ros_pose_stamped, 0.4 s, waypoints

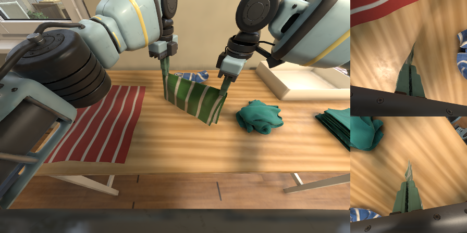R 530 -163 1000, 1 1 -100, -84 55 0, 2. L 662 41 997, 0 1 -100, 84 -55 -1, 2. Base. Head 0 50. Camera 209 0 1249, 64 0 -77, 0 -100 0
right_pose: {position: {x: 0.5304, y: -0.1631, z: 1.0001}, orientation: {x: -0.477, y: 0.879, z: 0.002, w: 0.004}}
right_gripper: {position: 0.0022}
left_pose: {position: {x: 0.6624, y: 0.0411, z: 0.9971}, orientation: {x: -0.879, y: -0.476, z: 0.000, w: 0.003}}
left_gripper: {position: 0.0022}
base: {forward: 0.0000, left: 0.0000, turn_left: 0.000}
head: {pan: 0.002, tilt: 0.874}

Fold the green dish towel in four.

right_pose: {position: {x: 0.5305, y: -0.1668, z: 1.0000}, orientation: {x: -0.439, y: 0.899, z: 0.002, w: 0.004}}
right_gripper: {position: 0.0000}
left_pose: {position: {x: 0.6663, y: 0.0386, z: 0.9972}, orientation: {x: -0.883, y: -0.470, z: -0.001, w: 0.004}}
left_gripper: {position: 0.0000}
base: {forward: -0.0001, left: -0.0001, turn_left: 0.000}
head: {pan: 0.003, tilt: 0.874}
